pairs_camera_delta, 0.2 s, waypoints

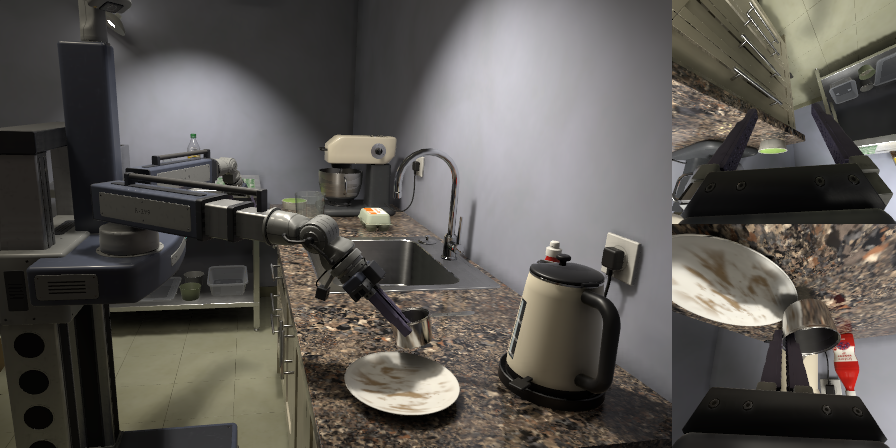R 130 193 917, 68 73 -5, 37 -28 88, 5. L -373 -59 2016, 16 67 72, -94 -11 31, 80. Camera 1396, 3 -97 -24

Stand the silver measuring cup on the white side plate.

R: position x=-27 y=+9 z=-42 rotation rx=+0.5 ry=+4.0 rz=+0.8 grip=-5 | L: position x=+0 y=+0 z=+0
